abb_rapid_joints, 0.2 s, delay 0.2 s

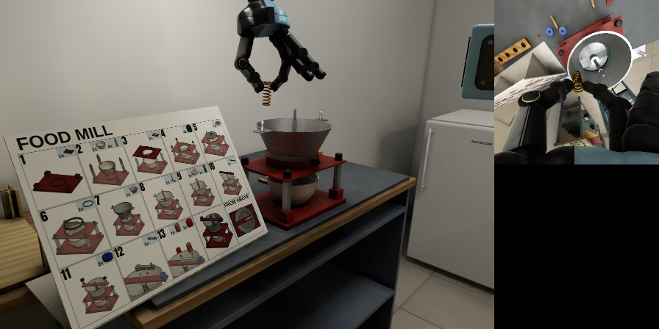R joints -31 35 -48 121 36 49 94, 570 -60 324, -12 6 -99, -71 -70 4, 15, tips 0 -18 175, 30 122 160, 0 20 177, -30 123 159. Torso joints 687. Base. Camera 175 722 393, 47 -83 -29, -87 -50 0
MoveAbsJ [-30.6,34.6,-47.7,120.6,36.5,48.8,94.3], vmax, fine, tool0;
g_MoveTo 14.7;
Set_thumb [0.0,-17.8,175.0];
Set_index [30.3,121.7,159.7];
Set_middle [0.0,20.3,176.6];
Set_ring [-30.3,122.9,158.7];
Set_torso [686.6];
Set_base [0.0,0.0,0.0];

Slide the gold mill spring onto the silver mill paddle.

MoveAbsJ [-30.4,31.5,-52.3,127.2,36.8,47.4,95.6], vmax, fine, tool0;
g_MoveTo 0.1;
Set_thumb [0.0,-13.4,173.1];
Set_index [30.3,124.5,157.1];
Set_middle [0.0,13.1,174.4];
Set_ring [-30.3,124.3,157.6];
